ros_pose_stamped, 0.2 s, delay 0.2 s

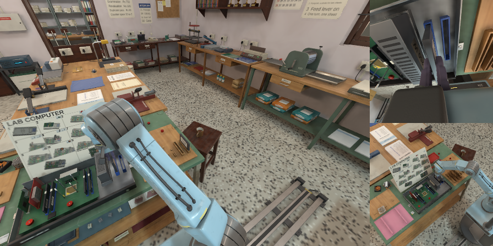R 597 210 89, -1 0 -100, -1 -100 0, 9. Base. Camera 14 139 665, 67 -41 -62, -52 -85 0
pose: {position: {x: 0.5969, y: 0.2099, z: 0.0895}, orientation: {x: -1.000, y: 0.006, z: 0.003, w: 0.002}}
gripper: {position: 0.0085}
base: {forward: 0.0000, left: 0.0000, turn_left: 0.000}

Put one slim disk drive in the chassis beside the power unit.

pose: {position: {x: 0.5972, y: 0.2098, z: 0.0792}, orientation: {x: -1.000, y: 0.007, z: 0.003, w: 0.001}}
gripper: {position: 0.0000}
base: {forward: 0.0001, left: 0.0001, turn_left: 0.000}
